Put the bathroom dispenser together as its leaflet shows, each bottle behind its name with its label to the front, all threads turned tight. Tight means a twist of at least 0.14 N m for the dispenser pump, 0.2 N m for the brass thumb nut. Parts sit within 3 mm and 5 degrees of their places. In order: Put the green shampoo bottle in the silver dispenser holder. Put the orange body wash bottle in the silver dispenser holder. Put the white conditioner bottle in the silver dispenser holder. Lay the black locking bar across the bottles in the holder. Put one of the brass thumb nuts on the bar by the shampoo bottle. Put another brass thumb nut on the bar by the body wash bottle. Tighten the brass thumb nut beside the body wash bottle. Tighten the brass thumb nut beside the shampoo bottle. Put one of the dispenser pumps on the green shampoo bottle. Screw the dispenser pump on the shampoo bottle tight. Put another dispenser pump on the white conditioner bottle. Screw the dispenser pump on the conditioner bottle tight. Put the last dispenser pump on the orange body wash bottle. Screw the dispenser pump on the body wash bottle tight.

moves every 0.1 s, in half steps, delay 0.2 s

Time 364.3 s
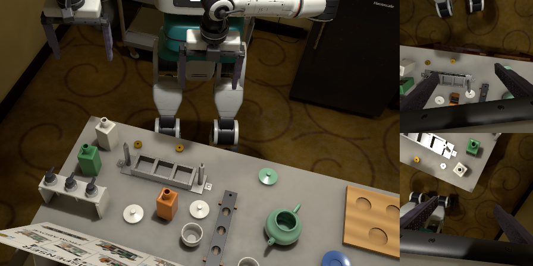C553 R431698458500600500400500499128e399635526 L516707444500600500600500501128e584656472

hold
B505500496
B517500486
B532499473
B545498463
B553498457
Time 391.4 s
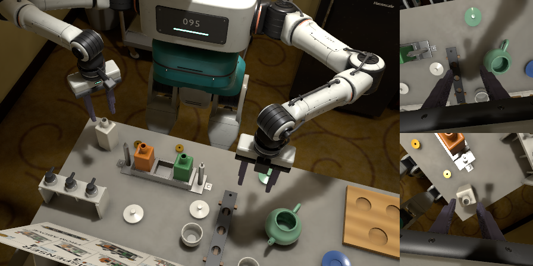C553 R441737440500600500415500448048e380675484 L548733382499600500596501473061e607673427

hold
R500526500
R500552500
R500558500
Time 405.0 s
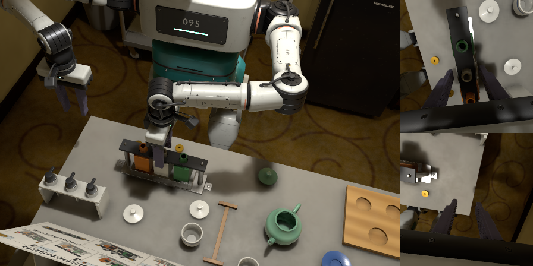C553 R422733439500600500403500523042e376671498 L486748413500600500474500403060e561679415

L513440527500468500500e515460505
L526460557500436500492e526462506
L537484576500422500500e531470505
L540506585502418499496
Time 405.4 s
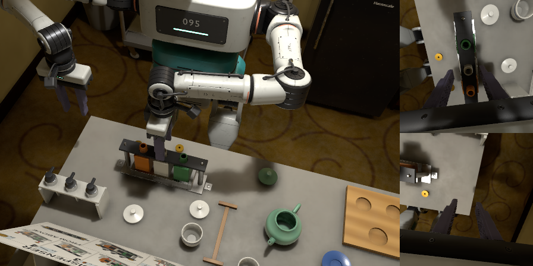C553 R422733439500600500403500523042e376671498 L487739415500600500483500401056e562674416

L537532576502414499500
L528558557502412499496
L517582534502414499500
L506592515503422501500
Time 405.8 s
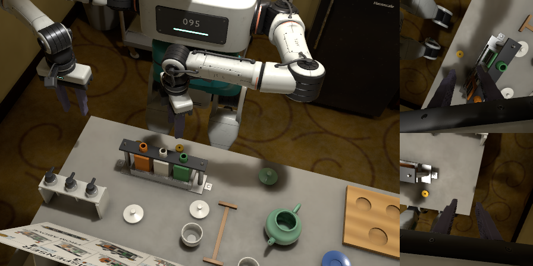C553 R422733439500600500403500523042e376671498 L495740432500600499543499410048e569670417

L503580505503438501500e493532495
L501558502500456500500
L500530500500476500500
L500510500500492500497
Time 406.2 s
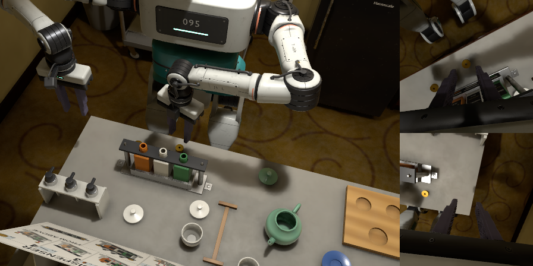C553 R422733439500600500403500523042e376671498 L497758436500600500585500448044e568676416

L500502500500498500497
L500500500500500500497
L500500500500502500497
hold
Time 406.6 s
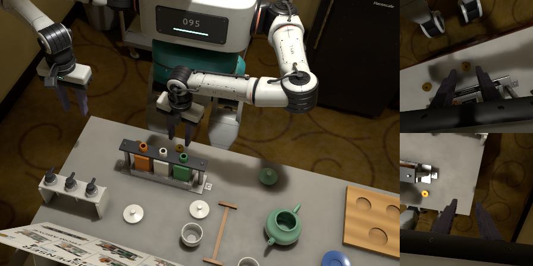C553 R422733439500600500403500523042e376671498 L497762436500600500591500458044e567678415

hold
hold
L500526500
L500552500
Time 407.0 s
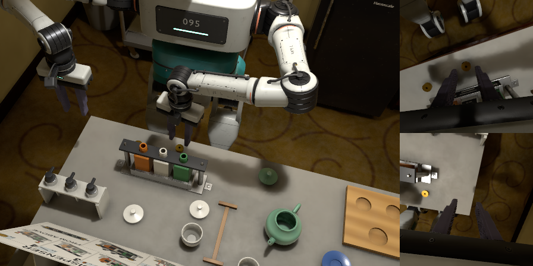C553 R422733439500600500403500523042e376671498 L497762436500600500590500457041e567678415

L500560500
L500552500
L500530500
L500510500
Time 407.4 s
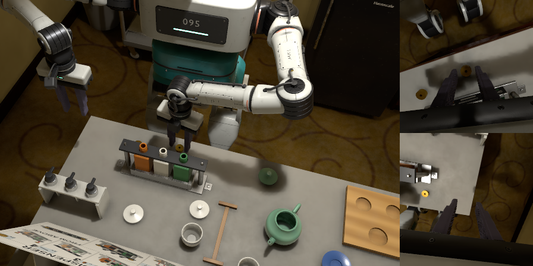C553 R422733439500600500403500523042e376671498 L497772436501600500590500457041e566683415

hold
hold
L500500500500500500460
hold
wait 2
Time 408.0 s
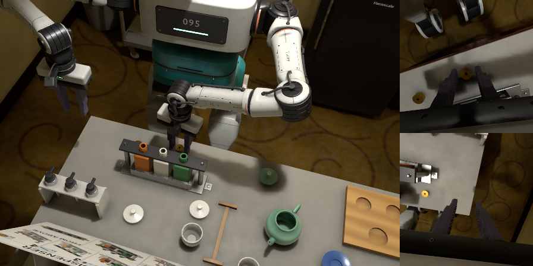C553 R422733439500600500403500523042e376671498 L497774436500600500590500457041e566686415

hold
hold
L500480500500488500500
L500444500500466500500e510464501
L500412500500446500500e514444504
